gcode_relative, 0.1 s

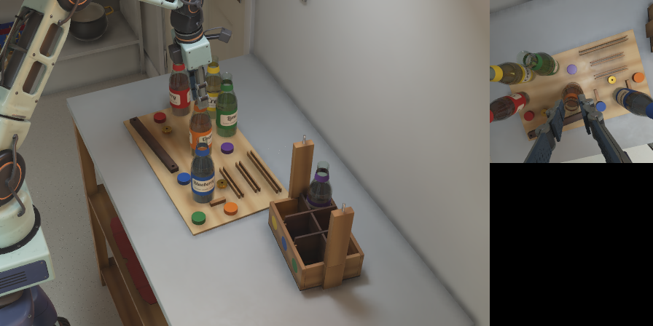R 553 287 198, 12 1 -99, 2 -100 -1, 28. Base. Camera 35 -1055 1309, 32 66 -68, 91 -41 3

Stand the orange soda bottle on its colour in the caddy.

G91 G1 X0.0 Y0.0 Z0.0 A0.0 B0.0 C0.0 S0.3
